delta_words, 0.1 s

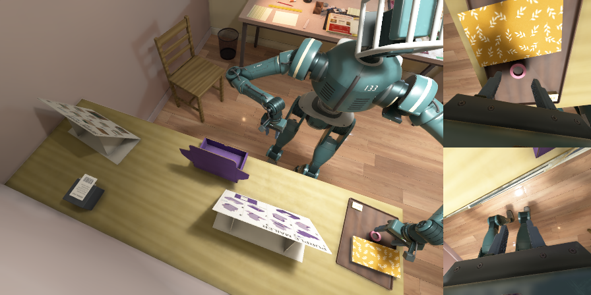R 242 878 519, 12 99 -9, -83 15 53, 39. L 678 930 46, 0 100 0, -72 0 69, 63. Base. Camera 1007, -2 89 45, 100 2 0

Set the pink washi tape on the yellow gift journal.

R right 0 tipaway 0 L right 0 tipaway 0 B500507498
